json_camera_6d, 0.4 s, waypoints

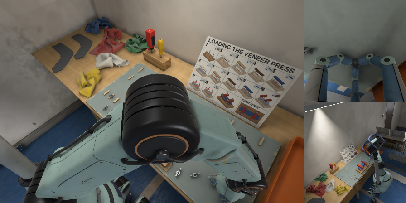R 268 341 628, 7 61 79, 74 51 -45, 18, tips 0 -17 132, 14 8 132, -15 8 132. Base. Camera 741, -7 -61 -79
{"arm": {"position": [0.268, 0.341, 0.628], "rotation": [0.673, -0.612, 0.415, 0.737, 0.505, -0.450], "gripper": 0.018, "thumb": [0.000, -0.017, 0.132], "index": [0.014, 0.008, 0.132], "middle": [-0.015, 0.008, 0.132]}, "base": [0.000, 0.000, 0.000]}

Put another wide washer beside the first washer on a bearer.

{"arm": {"position": [0.265, 0.333, 0.620], "rotation": [0.673, -0.612, 0.415, 0.737, 0.505, -0.449], "gripper": 0.002, "thumb": [0.000, -0.014, 0.130], "index": [0.010, 0.006, 0.130], "middle": [-0.011, 0.006, 0.130]}, "base": [0.000, 0.000, 0.000]}
